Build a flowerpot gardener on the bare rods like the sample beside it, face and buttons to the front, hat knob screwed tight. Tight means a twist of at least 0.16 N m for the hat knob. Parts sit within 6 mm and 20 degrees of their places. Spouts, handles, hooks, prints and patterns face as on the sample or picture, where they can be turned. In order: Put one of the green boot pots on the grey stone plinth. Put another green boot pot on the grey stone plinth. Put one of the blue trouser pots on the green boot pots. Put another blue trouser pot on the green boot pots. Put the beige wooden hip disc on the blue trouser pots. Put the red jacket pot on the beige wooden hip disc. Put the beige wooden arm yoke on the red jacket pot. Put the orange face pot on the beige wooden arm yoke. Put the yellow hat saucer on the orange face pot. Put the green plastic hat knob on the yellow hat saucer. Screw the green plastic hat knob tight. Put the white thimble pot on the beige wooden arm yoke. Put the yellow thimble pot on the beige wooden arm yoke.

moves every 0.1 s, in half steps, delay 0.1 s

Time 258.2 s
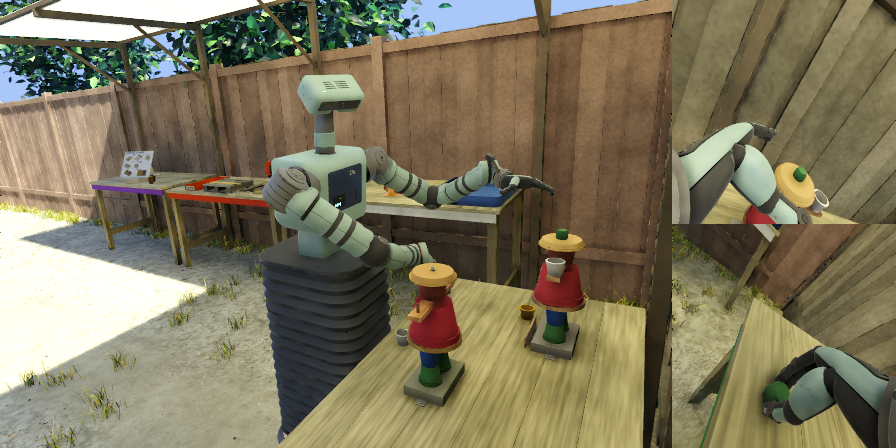C517 R583681611500600500590500543024t513519605i518556606m504556605e522611544 L637583564476526407403500525081t513528593i517395596m503394594e589605666

Rt501521494i500489496m500496498 Li501497497
Rt502522493i499487496m500493498 Li501497497
R497492500t502521493i499485495m500492497 Li500497497
R497482500m500491497 Li500497497
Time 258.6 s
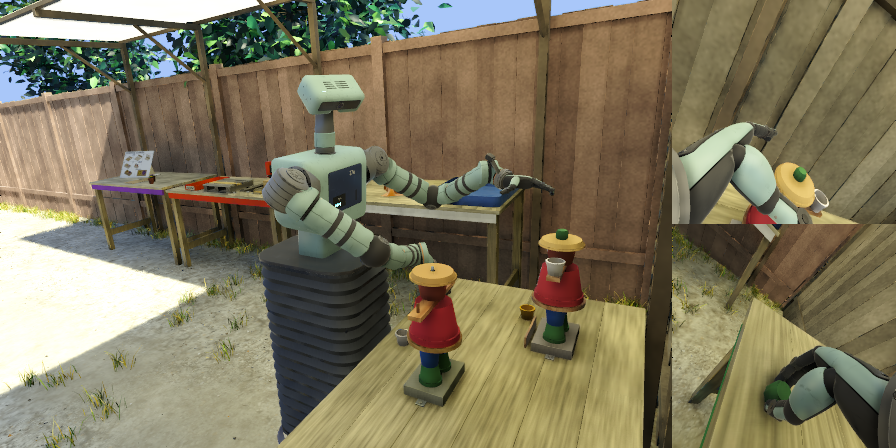C517 R583680611500600500590500543021t513522604i518556605m503556605e522611544 L637583564476526407403500525081t513528593i518394596m503394594e589605666

R498470497 Li500497497
R498454494 Li500497497
R499436488 Li500498497
R499420478e524464455 Li500498497
